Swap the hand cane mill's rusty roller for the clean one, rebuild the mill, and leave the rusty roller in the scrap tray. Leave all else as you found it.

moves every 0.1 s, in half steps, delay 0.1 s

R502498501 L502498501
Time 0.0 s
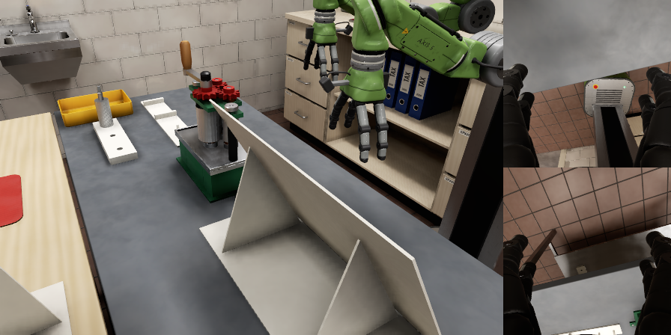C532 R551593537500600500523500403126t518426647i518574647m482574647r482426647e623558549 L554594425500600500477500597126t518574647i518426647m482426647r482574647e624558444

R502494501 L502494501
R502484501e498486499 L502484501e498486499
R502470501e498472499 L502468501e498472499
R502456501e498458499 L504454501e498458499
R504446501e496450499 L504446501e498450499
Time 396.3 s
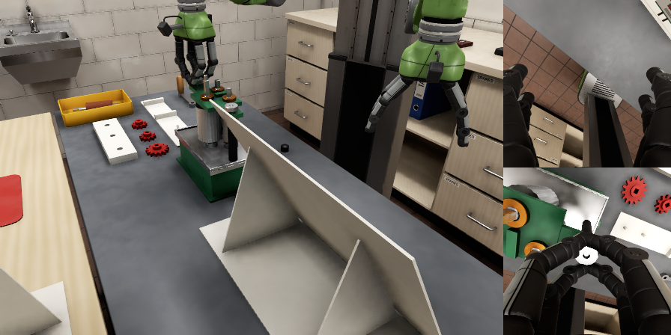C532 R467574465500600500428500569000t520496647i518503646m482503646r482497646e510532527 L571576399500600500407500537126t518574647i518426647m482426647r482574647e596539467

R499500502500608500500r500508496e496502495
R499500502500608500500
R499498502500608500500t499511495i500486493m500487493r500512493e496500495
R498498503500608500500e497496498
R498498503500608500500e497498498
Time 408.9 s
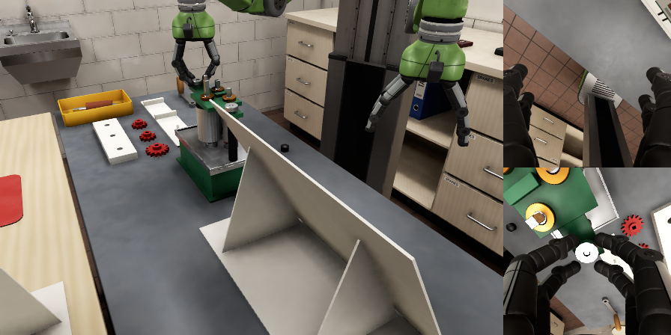C532 R467575466500600500400500497018t518483647i518517647m482516647r482484647e508538526 L571576399500600500407500537126t518574647i518426647m482426647r482574647e596538467

R502500501500460500500
R501498503500418500500t500501500
R501498503500396500500
R502498504500392500500
R502498504500390500500
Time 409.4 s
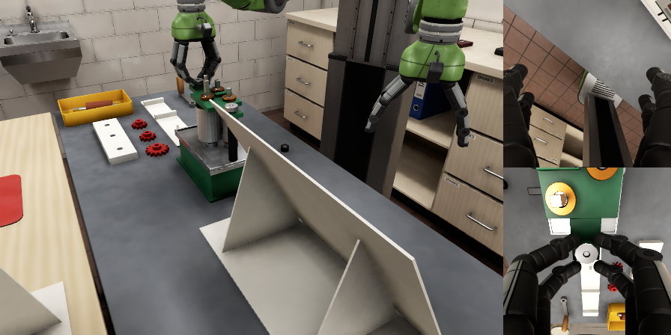C532 R467575466500600500419500442014t518485647i518515647m482515647r482485647e509536526 L571576399500600500407500537126t518574647i518426647m482426647r482574647e596538467

R501498503500390500500
R499500502500390500500
R499500502500390500500
R501498503500390500500
R502498504500392500500
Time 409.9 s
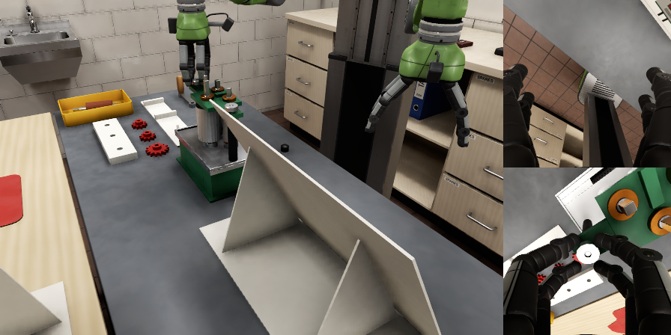C532 R467575466500600500507500400014t518485647i518515647m482515647r482485647e510531527 L571576399500600500407500537126t518574647i518426647m482426647r482574647e596538467

R503498502500392500500
R502498501500390500500e498496496
R499498502500390500500
R499500502500390500500e497502498 Le499498497
R501498503500390500500e498504496 Le498496499
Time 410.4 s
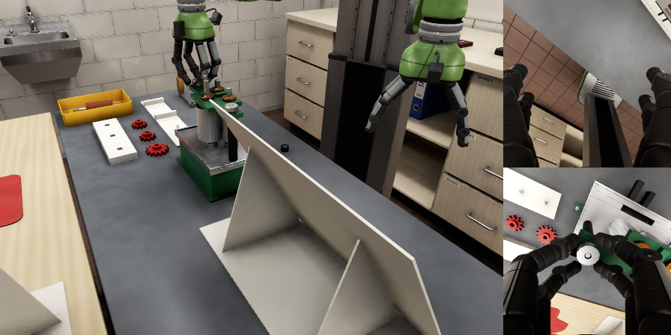C532 R467575466500600500588500452014t518485647i518515647m482515647r482485647e510529528 L571576399500600500407500537126t518574647i518426647m482426647r482574647e596539467

R501498503500390500500e498502496
R501498503500390500500
R501500503500392500500
R501500503500390500500
R501498503500390500500
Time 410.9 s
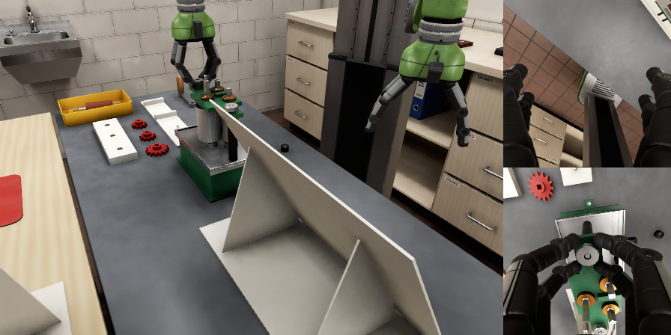C532 R467575466500600500588500548014t518485647i518515647m482515647r482485647e510527528 L571576399500600500407500537126t518574647i518426647m482426647r482574647e596538467

R502498501500390500500
R502498501498390499500
R501498503498390499500
R500498504499392502500
R502500504499392502500
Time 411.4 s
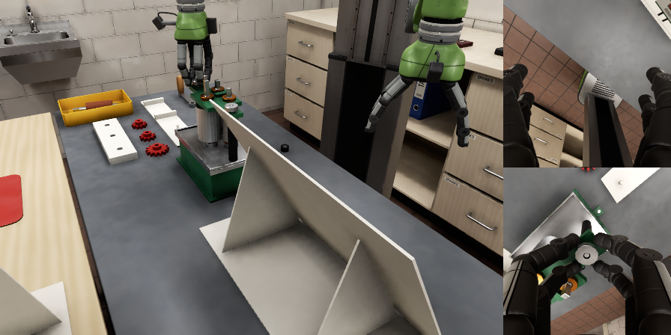C532 R467574466500600500496500600014t518485647i518515647m482515647r482485647e510523529 L571576399500600500407500537126t518574647i518426647m482426647r482574647e596538467

R502500504500390500500
R501498503500390500500
R499498502500390500500
R499500502500390500500
R501500503500396500500
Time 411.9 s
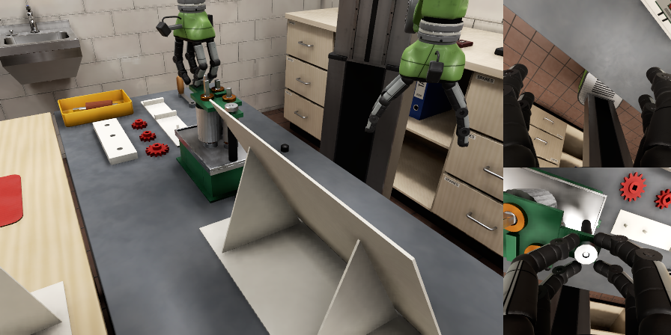C532 R467575465500600500414500550014t518485647i518515647m482515647r482485647e510523529 L571576399500600500407500537126t518574647i518426647m482426647r482574647e596538467

R501498503500432500500
R501498503500472500500
hold
hold
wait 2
R501500503
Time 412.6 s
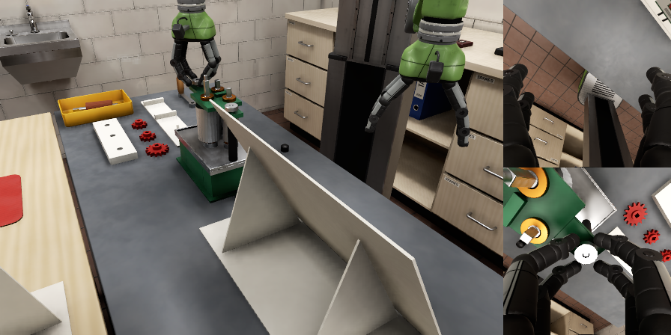C532 R467575466500600500402499522014t518485647i518515647m482515647r482485647e510523529 L571576399500600500407500537126t518574647i518426647m482426647r482574647e596538467

R502502501
hold
R501500503
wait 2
Rt500505500i500496500m500495500r500504500
Ri500495500r500505500
